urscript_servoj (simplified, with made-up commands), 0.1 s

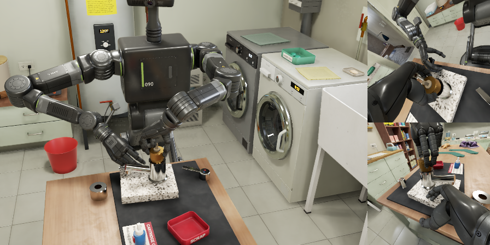R joints 59 77 -83 134 -140 25 -93, 363 -146 58, -4 67 -74, 100 9 4, 58, tips 15 11 124, 24 83 126, 6 84 125, -10 40 66, -21 39 60. L joints 94 -2 -83 49 122 -88 -79, 478 -97 150, 0 1 -100, 65 76 1, 42, tips 16 -18 124, 24 -74 125, 6 -75 125, -10 -40 61, -21 -40 55. Torso joints 274. Base. Camera 1572 -306 850, -85 24 -47, 27 96 0
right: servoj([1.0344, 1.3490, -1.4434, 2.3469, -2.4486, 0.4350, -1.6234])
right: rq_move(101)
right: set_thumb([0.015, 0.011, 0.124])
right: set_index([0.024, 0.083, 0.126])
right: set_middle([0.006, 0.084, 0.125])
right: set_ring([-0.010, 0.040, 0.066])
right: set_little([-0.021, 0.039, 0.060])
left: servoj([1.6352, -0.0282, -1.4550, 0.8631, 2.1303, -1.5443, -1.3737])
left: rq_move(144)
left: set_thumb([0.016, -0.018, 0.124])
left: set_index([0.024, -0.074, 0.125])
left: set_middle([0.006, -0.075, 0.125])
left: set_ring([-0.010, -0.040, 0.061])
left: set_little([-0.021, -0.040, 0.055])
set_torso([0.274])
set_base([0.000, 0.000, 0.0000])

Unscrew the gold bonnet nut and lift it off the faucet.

right: servoj([1.0340, 1.3381, -1.4591, 2.3301, -2.4240, 0.4490, -1.6346])
right: rq_move(97)
right: set_middle([0.002, 0.086, 0.127])
right: set_ring([-0.010, 0.040, 0.067])
left: servoj([1.6575, 0.1512, -1.5224, 1.1938, 2.0644, -1.1871, -0.8714])
left: rq_move(184)
left: set_thumb([0.016, -0.040, 0.119])
left: set_index([0.022, -0.061, 0.123])
left: set_middle([0.006, -0.062, 0.122])
left: set_ring([-0.010, -0.040, 0.059])
left: set_little([-0.020, -0.040, 0.054])
set_base([0.000, 0.000, 0.0002])
